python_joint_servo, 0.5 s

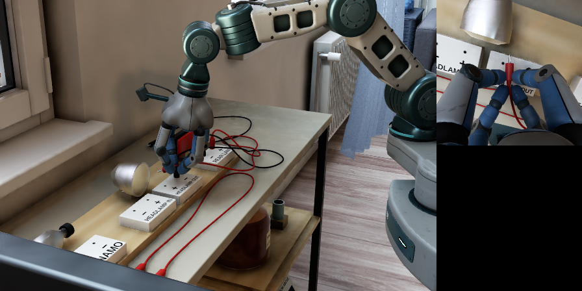R joints 80 -92 37 71 8 62 148, 597 -78 85, 18 -3 -98, -78 -61 -13, 14, tips 0 -19 157, 19 0 158, 0 14 155, -12 0 155. Torso joints 436. Base. Camera 517 1042 576, 0 -93 -37, -100 0 0
arm.servo_j([1.388, -1.612, 0.641, 1.244, 0.148, 1.080, 2.578])
arm.gripper.move(0.014)
arm.move_thumb(0.000, -0.019, 0.157)
arm.move_index(0.019, 0.000, 0.158)
arm.move_middle(0.000, 0.014, 0.155)
arm.move_ring(-0.012, 0.000, 0.155)
torso.move(0.436)
base.move(0.000, 0.000, 0.000)

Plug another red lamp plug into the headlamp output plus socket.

arm.servo_j([1.222, -1.378, 0.716, 1.087, 0.017, 1.325, 2.549])
arm.gripper.move(0.000)
arm.move_thumb(0.000, -0.014, 0.155)
arm.move_index(0.010, 0.000, 0.154)
arm.move_middle(0.000, 0.012, 0.154)
arm.move_ring(-0.012, 0.000, 0.154)
